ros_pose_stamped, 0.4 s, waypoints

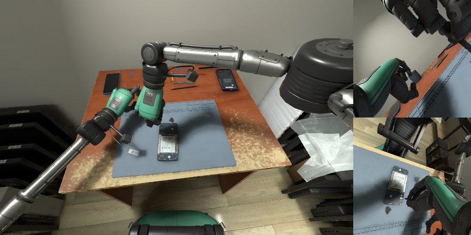R 453 64 844, 27 -4 -96, -90 34 -27, 0, tips 15 34 125, 20 48 121, 5 48 120, -9 33 67, -19 34 62. L 573 162 824, 73 -24 -63, -54 37 -76, 10, tips 17 -29 107, 18 -65 108, 7 -44 74, -10 -41 65, -21 -40 59. Base. Head 0 44. Camera 149 0 1257, 60 0 -80, 0 -100 0
right_pose: {position: {x: 0.4535, y: 0.0639, z: 0.8439}, orientation: {x: -0.568, y: 0.812, z: -0.096, w: 0.098}}
right_gripper: {position: 0.0000}
right_thumb: {thumb_x: 0.0151, thumb_y: 0.0343, thumb_z: 0.1246}
right_index: {index_x: 0.0203, index_y: 0.0476, index_z: 0.1210}
right_middle: {middle_x: 0.0045, middle_y: 0.0482, middle_z: 0.1195}
right_ring: {ring_x: -0.0087, ring_y: 0.0328, ring_z: 0.0672}
right_little: {little_x: -0.0195, little_y: 0.0338, little_z: 0.0622}
left_pose: {position: {x: 0.5731, y: 0.1615, z: 0.8241}, orientation: {x: -0.461, y: 0.777, z: -0.322, w: 0.281}}
left_gripper: {position: 0.0104}
left_thumb: {thumb_x: 0.0172, thumb_y: -0.0290, thumb_z: 0.1066}
left_index: {index_x: 0.0177, index_y: -0.0651, index_z: 0.1076}
left_middle: {middle_x: 0.0067, middle_y: -0.0437, middle_z: 0.0736}
left_ring: {ring_x: -0.0096, ring_y: -0.0407, ring_z: 0.0655}
left_little: {little_x: -0.0209, little_y: -0.0396, little_z: 0.0593}
base: {forward: 0.0000, left: 0.0000, turn_left: 0.000}
head: {pan: 0.003, tilt: 0.766}

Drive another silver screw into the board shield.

right_pose: {position: {x: 0.4539, y: 0.0639, z: 0.8446}, orientation: {x: -0.564, y: 0.814, z: -0.096, w: 0.098}}
right_thumb: {thumb_x: 0.0142, thumb_y: 0.0419, thumb_z: 0.1224}
right_index: {index_x: 0.0199, index_y: 0.0455, index_z: 0.1203}
right_middle: {middle_x: 0.0048, middle_y: 0.0446, middle_z: 0.1178}
right_ring: {ring_x: -0.0088, ring_y: 0.0320, ring_z: 0.0678}
right_little: {little_x: -0.0190, little_y: 0.0334, little_z: 0.0625}
left_pose: {position: {x: 0.5731, y: 0.1615, z: 0.8242}, orientation: {x: -0.462, y: 0.777, z: -0.322, w: 0.281}}
left_gripper: {position: 0.0102}
left_middle: {middle_x: 0.0067, middle_y: -0.0437, middle_z: 0.0738}
left_ring: {ring_x: -0.0096, ring_y: -0.0407, ring_z: 0.0651}
left_little: {little_x: -0.0207, little_y: -0.0395, little_z: 0.0593}
base: {forward: 0.0000, left: 0.0001, turn_left: 0.000}
head: {pan: 0.004, tilt: 0.766}
